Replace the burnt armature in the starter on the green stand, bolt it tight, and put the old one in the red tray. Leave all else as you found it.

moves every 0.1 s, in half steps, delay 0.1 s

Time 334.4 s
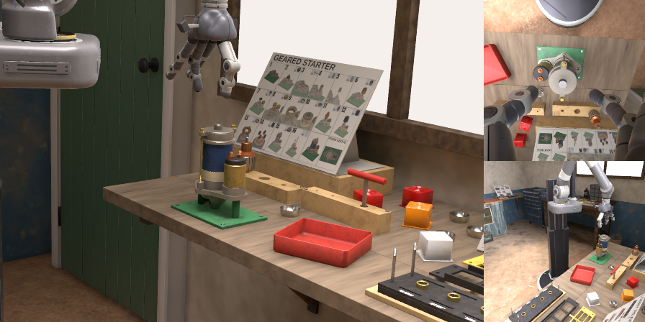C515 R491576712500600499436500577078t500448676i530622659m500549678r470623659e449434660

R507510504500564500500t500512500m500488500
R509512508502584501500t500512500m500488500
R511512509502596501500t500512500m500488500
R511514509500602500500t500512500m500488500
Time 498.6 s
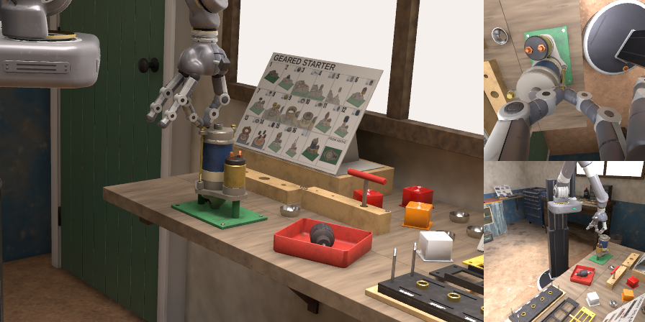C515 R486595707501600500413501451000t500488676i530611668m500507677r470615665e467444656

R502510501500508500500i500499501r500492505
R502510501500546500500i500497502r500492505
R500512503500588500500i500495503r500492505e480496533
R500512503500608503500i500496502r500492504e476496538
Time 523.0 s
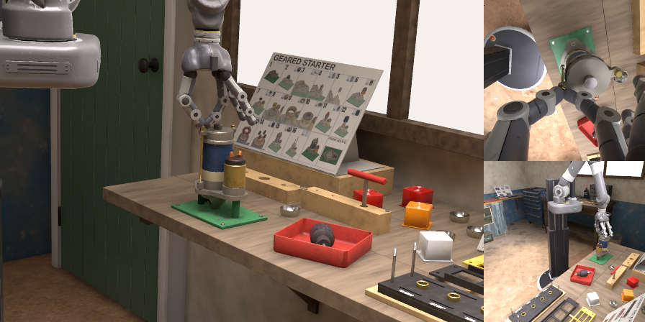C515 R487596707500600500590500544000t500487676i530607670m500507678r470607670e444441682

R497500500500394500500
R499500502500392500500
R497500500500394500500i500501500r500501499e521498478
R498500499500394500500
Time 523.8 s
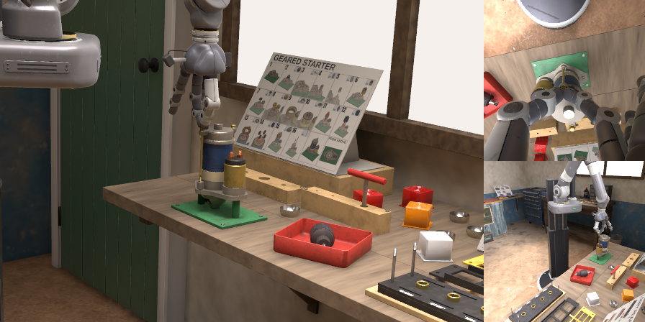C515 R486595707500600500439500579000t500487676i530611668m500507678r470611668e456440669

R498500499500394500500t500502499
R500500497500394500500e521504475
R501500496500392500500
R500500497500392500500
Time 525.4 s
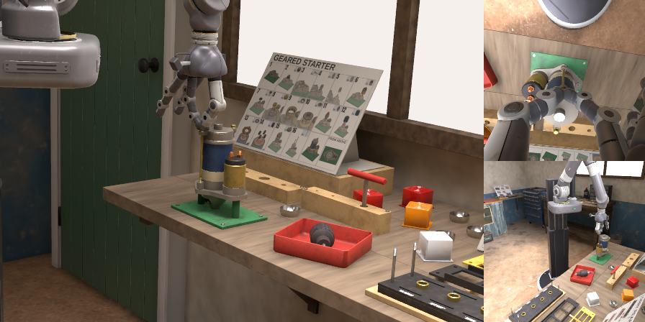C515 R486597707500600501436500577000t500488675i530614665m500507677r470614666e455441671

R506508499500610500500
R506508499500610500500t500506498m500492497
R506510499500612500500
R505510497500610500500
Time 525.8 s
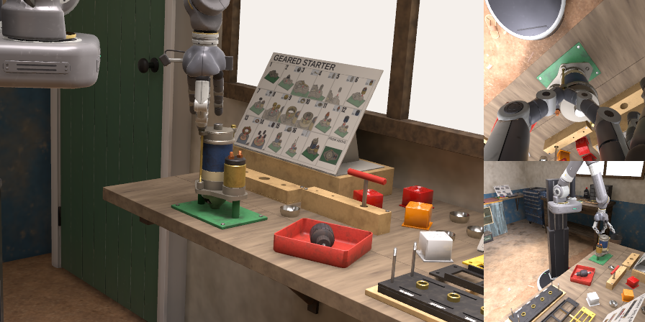C515 R486597708500600500514500599000t500488675i530614665m500507677r470614665e450441677

R505508497500610500500
R505508497500610500500
R504510495500610500500e472510537
R502510494500610500500
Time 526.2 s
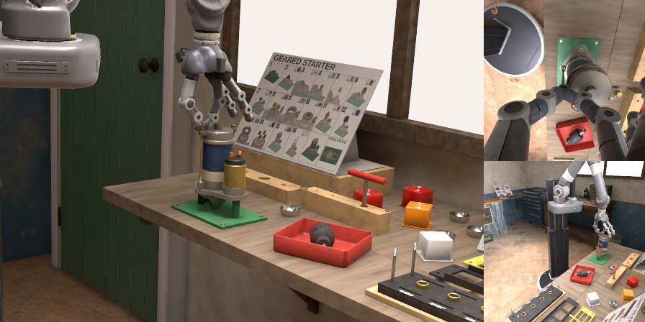C515 R487597708500600500583500556000t500488675i530614665m500506677r470614665e445442682

R502508494500612500500
R502510494500612500500
R499510494498610499500
R499510494498610499500
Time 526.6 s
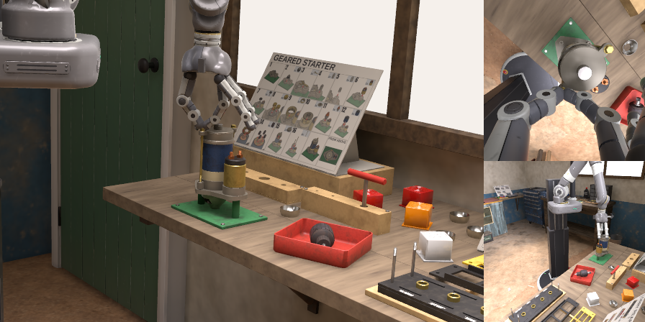C515 R487597707500600501594501465000t500488675i530614665m500506677r470614665e437444691

R499510494500612500500
R498510496500610500500e463524544
R498510496500610500500
R497510497498612499500
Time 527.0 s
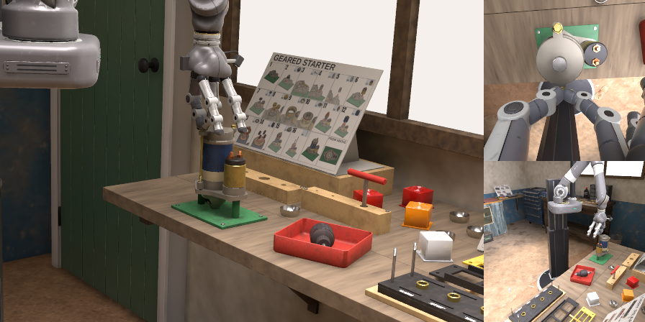C515 R487597707500600501547501412000t500488675i530614665m500506677r470614665e431447697

R497510497499612502500
R496510499499610502500
R497510500500602500500
R497508500498564499500
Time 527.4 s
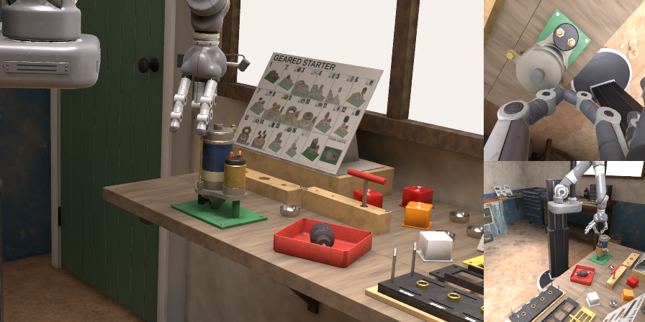C515 R486597706500600501465501406000t500488675i530614665m500506677r470614665e423452705

hold
R500510500500504500500
hold
hold
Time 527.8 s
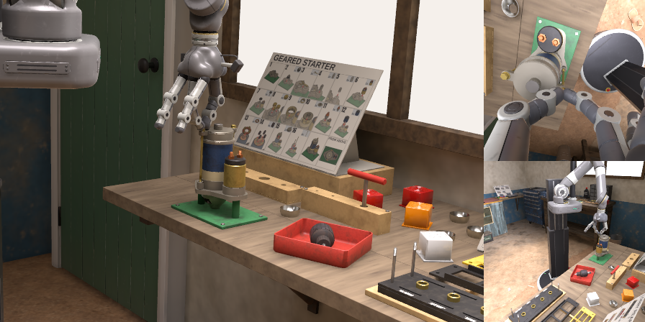C515 R486597706500600500441501420000t500488675i530614665m500506677r470614665e419455708

R500500500
R500492500499494502500
R501494498500456500500
R503496500500414500500t500506498m500492497
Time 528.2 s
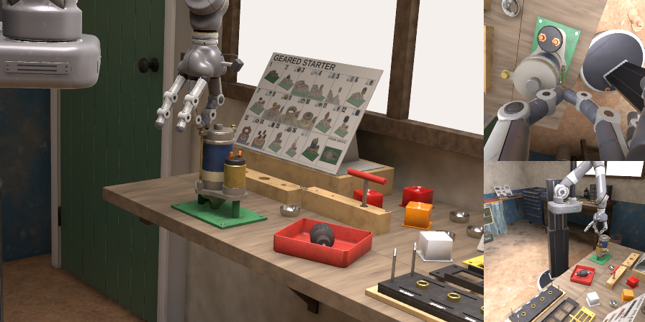C515 R486596706500600500443500418000t500488675i530614665m500506677r470614665e419454708

R504498498500396500500t500507498i500499501m500490496r500499501
R504498501500392500500t500508497i500497502m500489495r500498502
R502498501500392500500i500496503m500488495r500496503
R502500501500392500500t500509496i500496503m500487494r500495503
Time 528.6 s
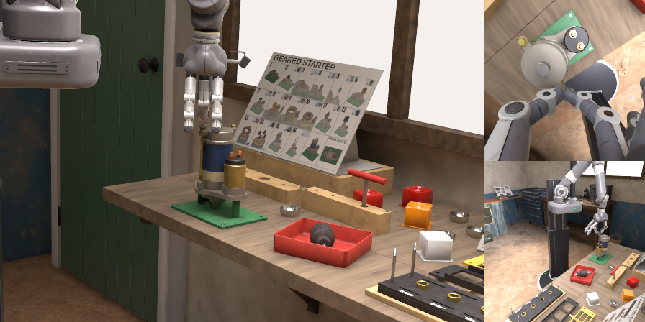C515 R487596706500600500513500401000t500489676i530613666m500507678r470613666e427448699

R502500501500392500500t500510496i500496503m500485494e531484469
R502500501500394500500t500505498i500492505m500493497r500492505
R502500501500394500500t500502499m500496499r500494504
R502498501500394500500i500498501m500496498r500498501
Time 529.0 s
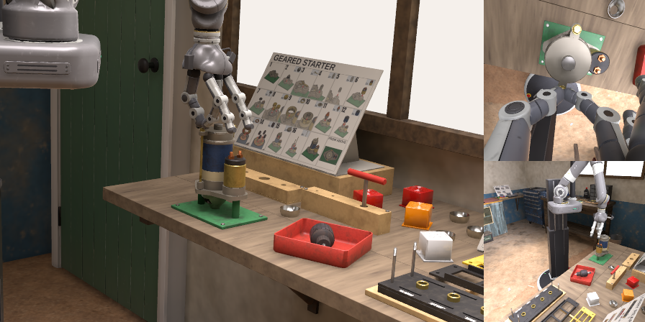C515 R487596707500600500583500444000t500489676i530608670m500507678r470608670e435444692

R502498501500394500500i500503498m500496498r500503498
R500500503500392500500i500505497r500505497
R497500503500392500500
R499500502500394500500t500502498i500503498m500496498r500503498
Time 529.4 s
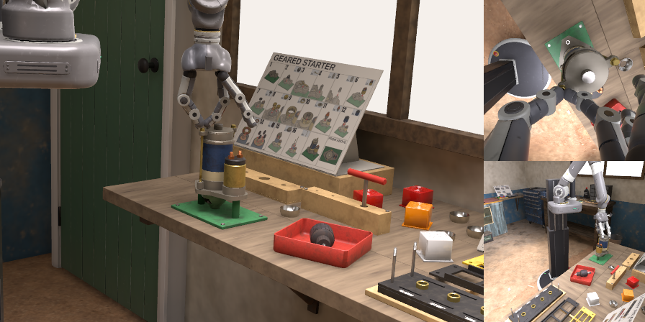C515 R487596707501600500597499524000t500488676i530607670m500507678r470607670e441442685

R497500500500394500500
R499500502500394500500m500497498e522498480
R499500502500394500500r500501499
R497500500498392499500i500501500m500497499
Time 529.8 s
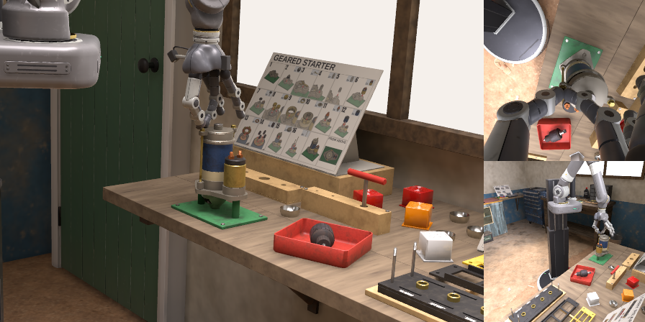C515 R487596708500600501538499592000t500487675i530609668m500507678r470610668e448440677

R497500497498392499500
R497500497499394502500
R498500499499394502500
R498502499500394500500
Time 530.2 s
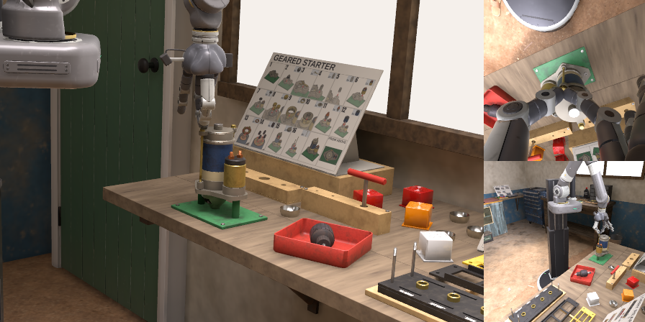C515 R486595708500600500456500590000t500487675i530611668m500507678r470610668e454440671

R497502497500394500500
R500500497500394500500
R500498497500392500500e519502477
R500500497500394500500
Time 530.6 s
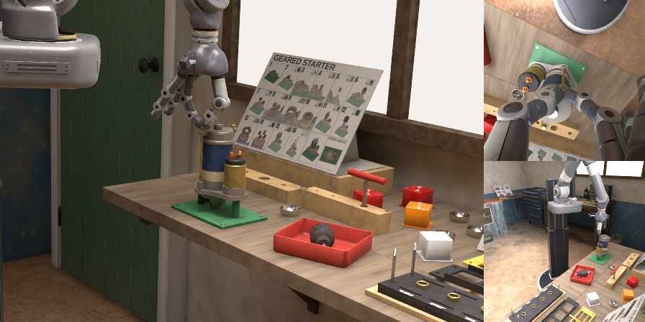C515 R486596707500600500404500528000t500487675i530611668m500507678r470610668e459441665

R498500499500394500500
R501502498500400500500t500502499
R501510498500440500500
R500516500500488500500
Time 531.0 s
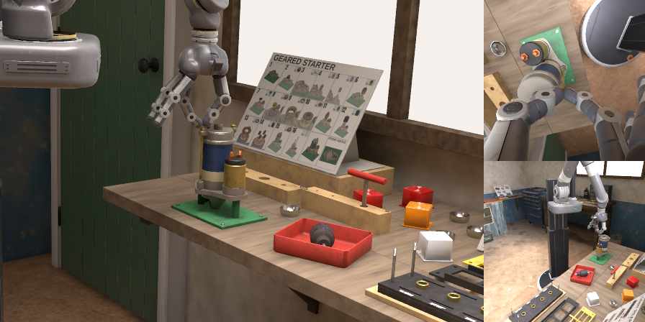C515 R486596707500600500409500459000t500487675i530611668m500507678r470610668e463442661

R499510502500542500500t500505498i500501499m500493497r500501499
R499508502500582500500i500502498r500502499
R500508503500600500500t500505499i500503498m500493498r500503498
R500508503500604500500m500492498
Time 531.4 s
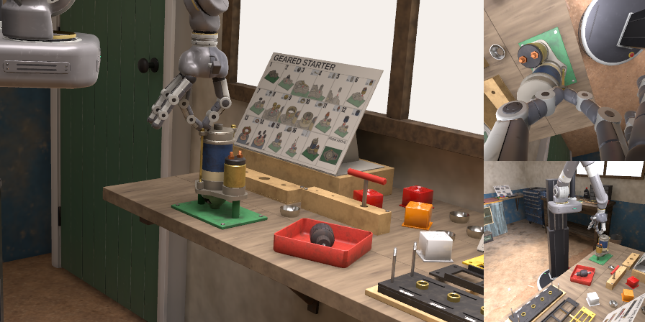C515 R486597707500600500402500480000t500488675i530611668m500507677r470611667e462442663

R502508504502604501500t500504499m500493498e476500535
R502508504502604501500t500505499m500492497r500501499e476500535
R503508503500602500500e479502532
R503508503500602500500
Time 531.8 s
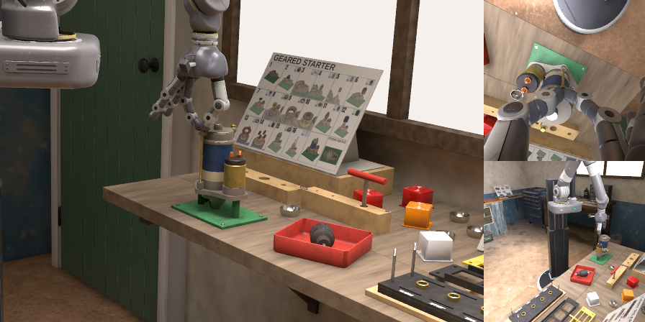C515 R486597707500600501417500555000t500488675i530614666m500507678r470613666e457441669

R505508504500604500500
R506508502500604500500
R504508501500602500500
R506508499500602500500
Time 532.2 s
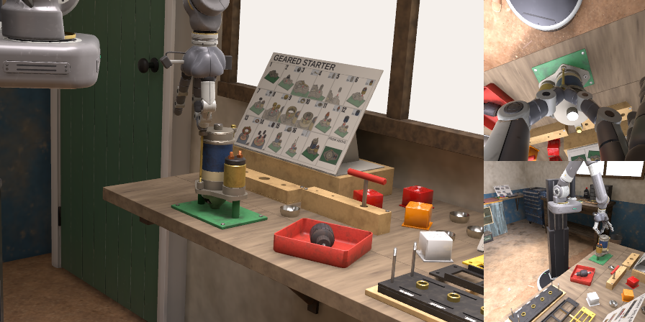C515 R486597708500600500489500599000t500488675i530614666m500508678r470614665e451441676

R506508499500602500500
R507510498500602500500
R505510497500604500500
R505508497500604500500e477508533
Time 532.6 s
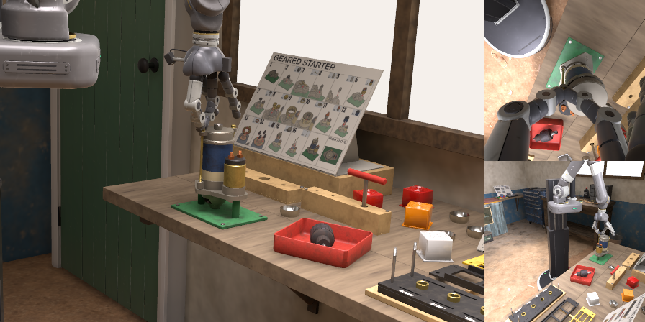C515 R487597708500600500554500584000t500488675i530614666m500507677r470614665e447442680

R504510495500604500500e475510533
R503510497500602500500e475512533
R501508496500602500500e475512533
R501508496501596498500
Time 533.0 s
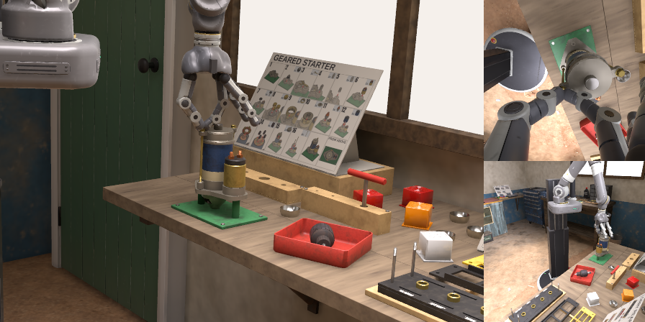C515 R487597707500600500599500513000t500489675i530614666m500506677r470614665e440443688

R501510498501560498500
hold
R503508500498504499500
hold
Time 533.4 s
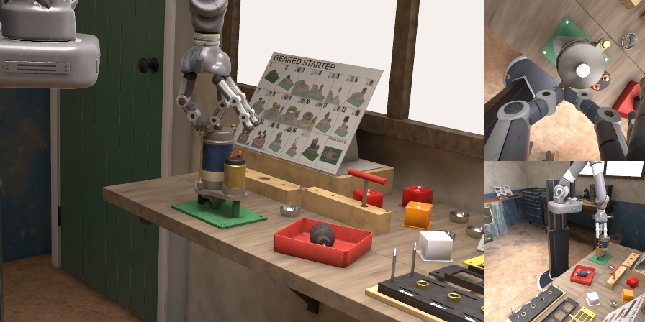C515 R487597707500600501597500477000t500489675i530614666m500506677r470614665e438444690

hold
R501492498500502500500
R503478500500498500500
R509472505500480500500t500506498m500492497
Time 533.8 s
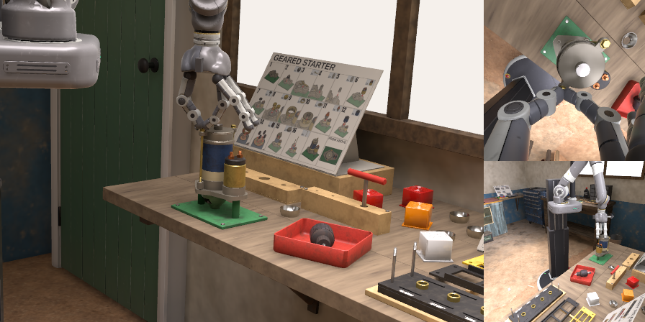C515 R487596707500600500597500477000t500489675i530614666m500506677r470614665e437443690

R515474510500458500500m500491497r500499501
R524480512500436500500t500508497i500499501m500489495r500498502
R528484513500424500500i500498501m500488495r500497503
R524486512500434500500t500509496m500487494r500496503
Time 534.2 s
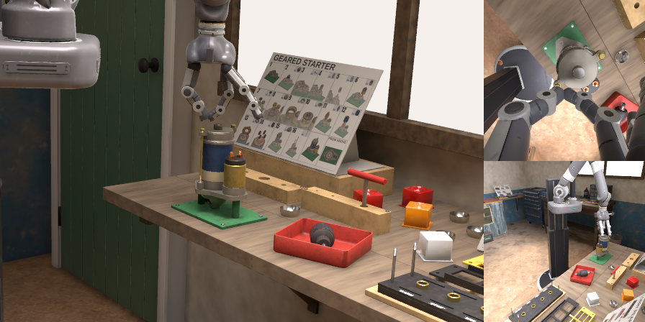C515 R490591709500600500600500508000t500488676i530614666m500507678r470613666e438441686

R516490508500454500500t500510496m500486493r500495503
R507494504500476500500i500496503m500485493
R504498501t500504498i500492505m500493497r500492505
Rt500502499m500496499r500493504
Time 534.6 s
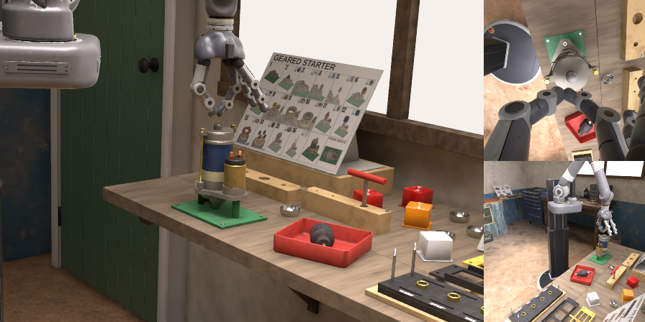C515 R494588710500600500589500545000t500489676i530610668m500507678r470607670e441440683

Rt500501499i500498501m500497499r500498501
Rt500501499i500501499r500502498
Rt500490504i500499500m500509503r500502499
Rt500463509i500493503m500529507r500495502
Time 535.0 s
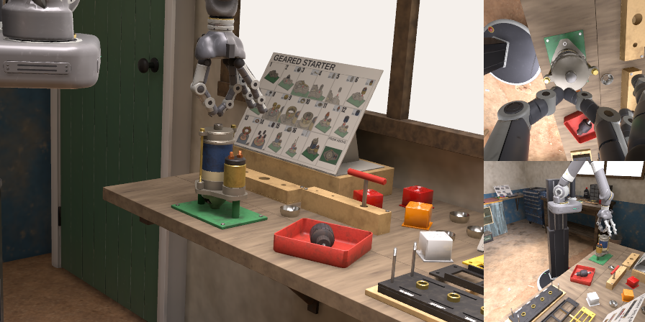C515 R494589710500600500590500544000t500487676i530605671m500507678r470603672e442441683

Rt500442508i500488506m500557507r500489506
Rt500431498i500488506m500569499r500487506
Rt500452494m500550496
Rt500472492i500495502m500528494
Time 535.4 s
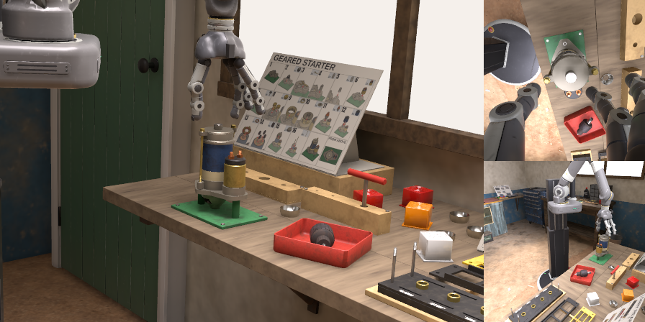C515 R494589710500600500590500544116t500429684i530594677m500568685r470594677e442441683

Rt500483493m500516495r500498501
hold
R506500499t500498497i500495500m500502497r500494500
R531502497500496497500t500511498i500487500m500489498r500487500
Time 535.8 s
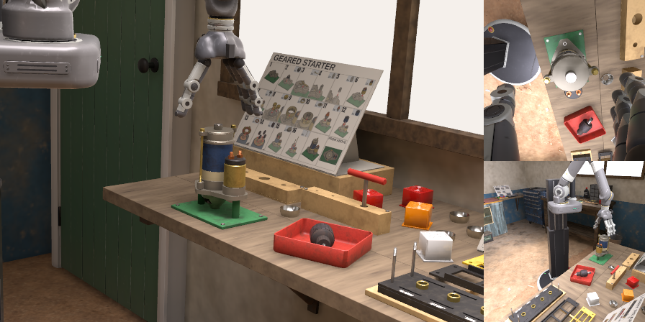C515 R494589710500600500590500544153t500409677i530590678m500589679r470591678e442441683

R560506493501494496500t500511499i500488500m500489499r500488500
R584508490504494495500t500510499i500489500m500490499r500488500
R597508487505492494500t500508500i500489500m500489500r500488500
R602508487504492493500t500508500i500488500m500488500r500488500e551528501
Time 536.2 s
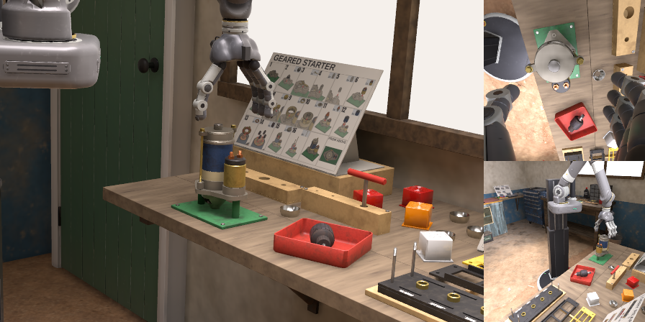C515 R509590709503600502588497548133t500420676i530576678m500576678r470575678e451445683

R601508488504492493500t500507500i500488500m500488500r500488500e551530501
R600508490504492493500t500507500i500488500m500488500r500488500
R602508487504494493500t500507500i500488500m500488500r500488500
R602508487506494492500t500508500i500488500m500488500r500488500
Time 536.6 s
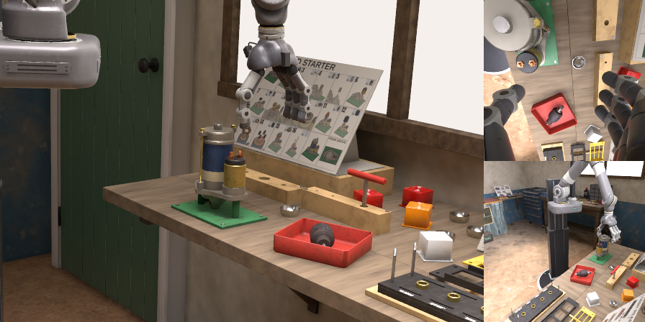C515 R532592706507600504584492554110t500428676i530561678m500562678r470560678e463452682

R601508488506492492500t500509500i500488500m500488500r500488500
R600512490504492493500t500510500i500488500m500488500r500488500
R600518487505492491500t500511500i500488500m500488500r500488500
R596530489506492492500t500511500i500488500m500488500r500488500
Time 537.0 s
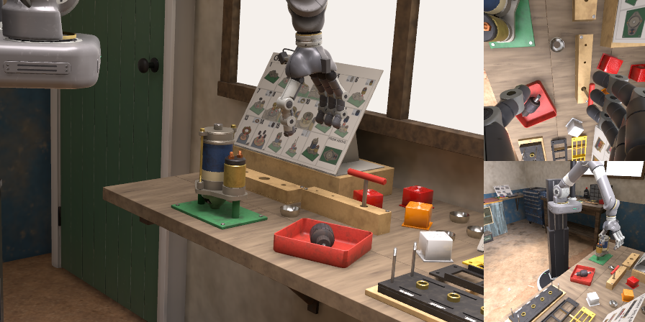C515 R552594704511599507581487557090t500436676i530548678m500549678r470548678e473459679

R594542487506494492500t500511500i500488500m500488500r500488500
R586554488506494492500t500510500i500495500m500489500r500495500
R576560490506494492500t500511500i500495500m500495500r500495500
R558556493505496494500t500512500i500496500m500496500r500497500
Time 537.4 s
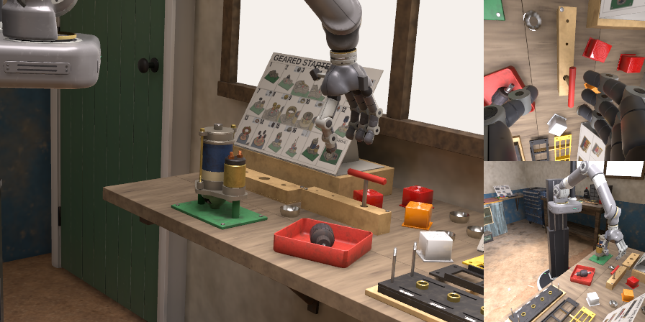C515 R573603701515598512577481561064t500448676i530536678m500535678r470535678e487473675

R538546495502496494500t500512500e527548496
R517526498t500512500e512524502
Rt500504499i500497500m500497500r500497500
Rt500504499i500499500m500500499r500499500
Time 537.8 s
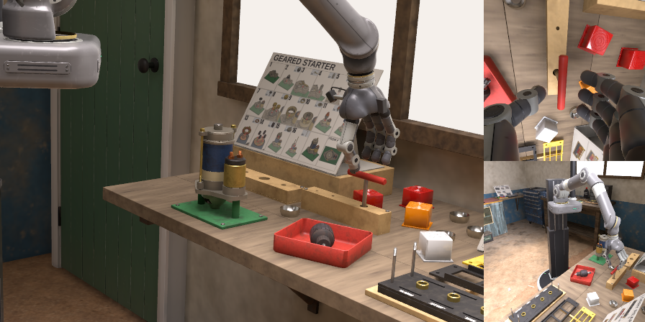C515 R582613700517598514574478563048t500461677i530532678m500532678r470532678e494484673

Rt500503500m500501500
R500504500t500505500i500497500m500497500r500497500
R502518501t500505500
R502534501t500501500i500499500m500500501r500499500
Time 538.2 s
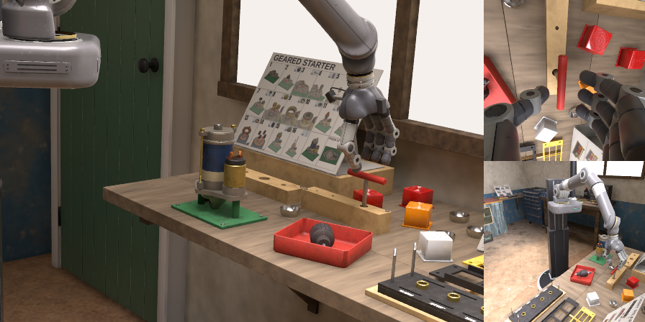C515 R582613699517597514574478563043t500465676i530530678m500531678r470530678e494484673

R500538500t500507498i500496499m500497499r500496499
R501532498502502501500t500503500i500499500m500499500r500499500
R501518498t500506498i500497499m500496499r500497499
R501506498t500510498i500495499m500494499r500495499
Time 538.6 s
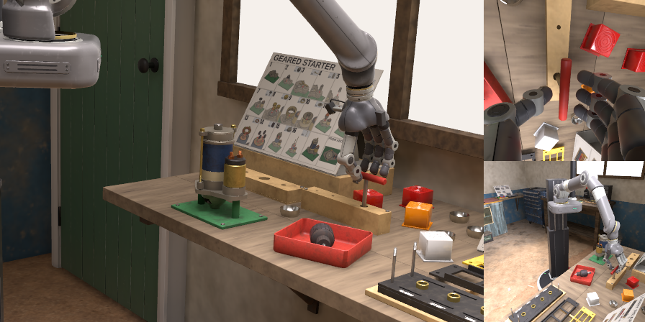C515 R582621700517598514575478562034t500471675i530527678m500528678r470527678e496490673

Rt500499500i500501500m500501500r500501500
Rt500501502i500498501m500498501r500498501
Rt500501502i500497501m500497501r500497501
hold
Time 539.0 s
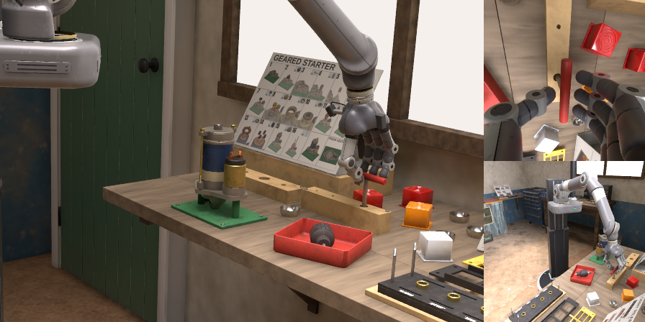C515 R582621700517598514575478562029t500474675i530525678m500526678r470526678e496490673

Rt500505500i500495500m500494500r500495500
Rt500505500i500495500m500494500r500495500
Rt500505500i500495500m500494500r500495500
Rt500505500i500495500m500494500r500495500
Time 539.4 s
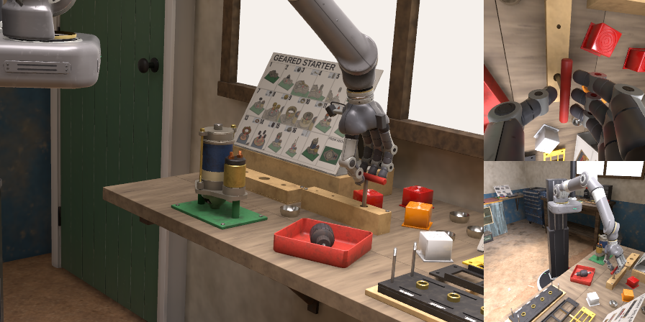C515 R582621700517598514575478562019t500478676i530520678m500520678r470520678e496490673

Rt500505500i500495500m500494500r500495500
Rt500501500i500495500m500499500r500495500
Rt500505498i500497499m500496498r500497499
Rt500516493i500493497m500491496r500493497
Rt500526487i500488494m500486494r500488494
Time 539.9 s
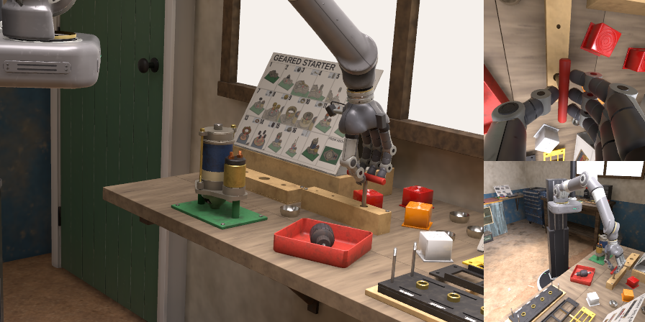C515 R582621700517597514575478562013t500480677i530515679m500516679r470516679e496490673

Rt500528486i500487494m500485494r500487494
Ri500486494r500487494
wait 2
R500478500
R500452500
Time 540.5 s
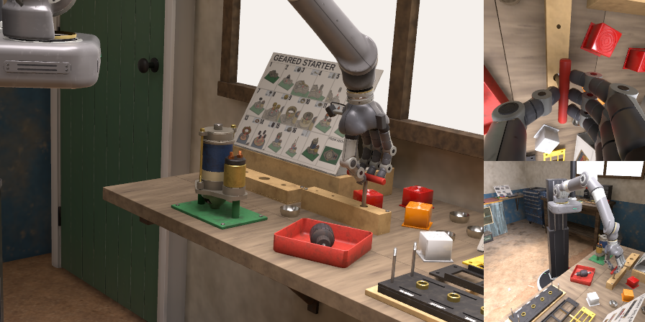C515 R582621700517598514575478562010t500482675i530515678m500515678r470515678e496489673

R497426500500498500500
R493412502500496500500
R475406505500486500500
R453410513500472500500
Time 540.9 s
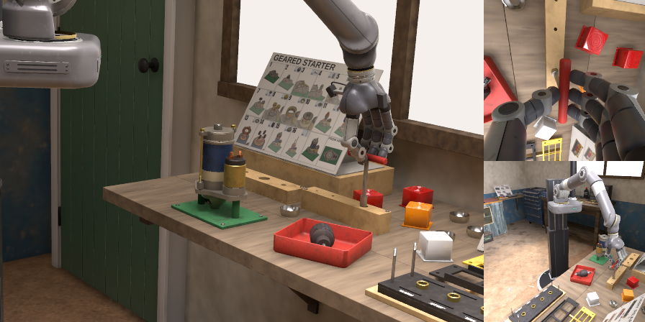C515 R582607700517597515574477563010t500482675i530515678m500515678r470515678e492480672

R432420519501458498500
R418430520501450498500
R414434522502448501500e453432471
R413434523502448501500
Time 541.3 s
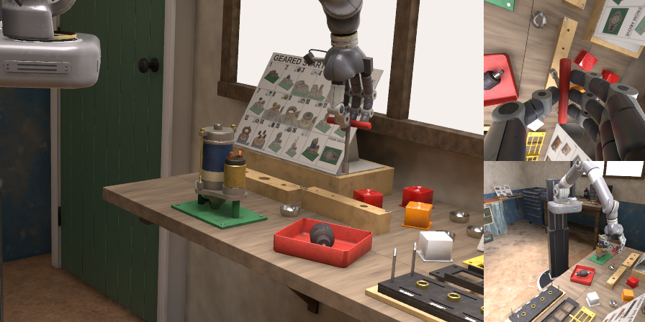C515 R565587704513597521548475584009t500482675i530515678m500515678r470515678e480458664

R413436523502448501500
R415436523502446501500
R411438525503446503500
R409444528502448504500
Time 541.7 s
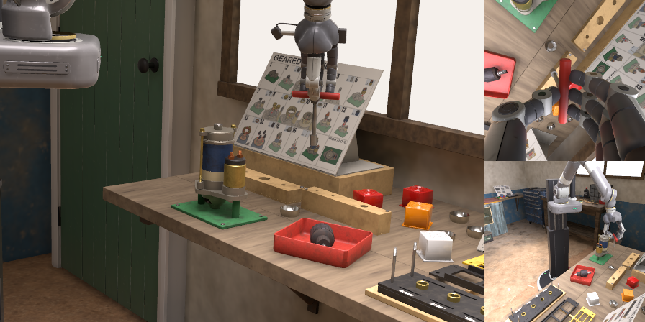C515 R546573709505596526511474596009t500482675i530515678m500515678r470515678e469446657

R405456530500452503500
R401470534502454501500
R398486537502458501500
R401496537500464503500
